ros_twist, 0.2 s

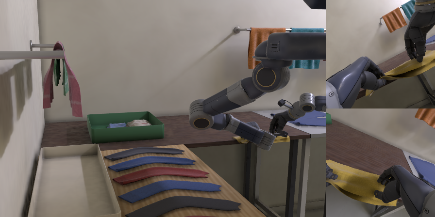R 515 -89 18, 18 28 -94, 98 -9 16, 24, tips 15 27 124, 21 66 126, 4 67 125, -12 67 122, -28 68 110. L 488 50 15, 72 -22 -66, -67 -1 -74, 0, tips 15 -36 126, 21 -51 126, 4 -49 126, -13 -47 122, -28 -50 110. Base. Camera -996 871 468, 95 -25 -19, -26 -97 0

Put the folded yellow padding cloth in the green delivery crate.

right_twist: {linear: {x: 0.000, y: 0.000, z: 0.000}, angular: {x: 0.00, y: 0.00, z: 0.00}}
right_gripper: {position: 0.024}
right_thumb: {thumb_x: 0.000, thumb_y: 0.000, thumb_z: 0.000}
right_index: {index_x: 0.000, index_y: 0.000, index_z: 0.000}
right_middle: {middle_x: 0.000, middle_y: 0.000, middle_z: 0.000}
right_ring: {ring_x: -0.005, ring_y: -0.004, ring_z: 0.002}
right_little: {little_x: 0.000, little_y: 0.000, little_z: 0.000}
left_twist: {linear: {x: -0.002, y: -0.001, z: -0.002}, angular: {x: 0.00, y: 0.00, z: 0.00}}
left_gripper: {position: 0.000}
left_thumb: {thumb_x: 0.008, thumb_y: -0.044, thumb_z: -0.020}
left_index: {index_x: 0.000, index_y: 0.026, index_z: -0.012}
left_middle: {middle_x: 0.002, middle_y: 0.010, middle_z: -0.005}
left_ring: {ring_x: 0.000, ring_y: 0.000, ring_z: 0.000}
left_little: {little_x: 0.000, little_y: 0.000, little_z: 0.000}
cmd_vel: {linear: {x: 0.000, y: 0.000}, angular: {z: 0.00}}
